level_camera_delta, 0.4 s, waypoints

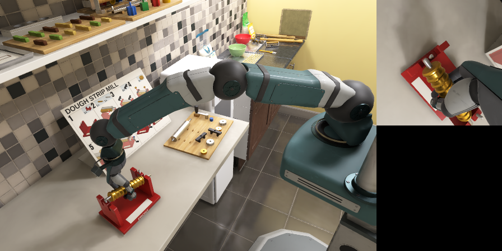R -228 633 509, 56 78 -30, -66 63 40, 0, tips 15 44 122, 21 57 124, 5 54 122. Base. Camera 1585, -5 59 81, 100 8 0

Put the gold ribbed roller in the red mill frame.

R501506499500501500500t499502499i499496499m500500500 B500500500
